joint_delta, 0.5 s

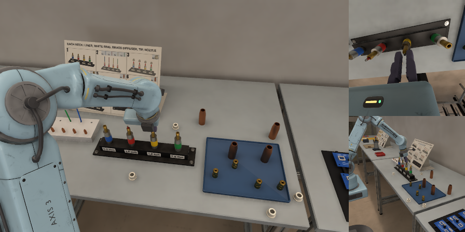R joints -26 30 -44 109 27 44 133, 573 -56 143, 27 -2 -96, -7 -100 1, 10. Torso joints 505. Base. Camera 48 -173 717, 71 6 -70, 6 -100 -3

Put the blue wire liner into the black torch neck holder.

R482492482482470530516502 B500500500
